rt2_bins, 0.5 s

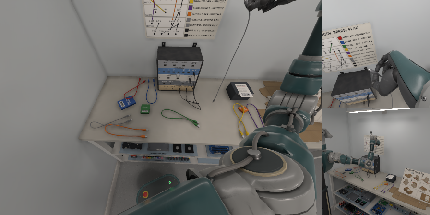R 493 -505 505, 58 43 -69, 65 -76 7, 0, tips 18 36 106, 19 56 108, 6 44 64, -10 43 56, -22 42 51. Base. Camera 121 -32 633, 53 -21 -82, -37 -93 0

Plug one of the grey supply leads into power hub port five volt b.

0 128 128 128 128 128 128 255 128 128 128 128 128 128 128 128 128 128 128 128 128 128 128 128 127 128
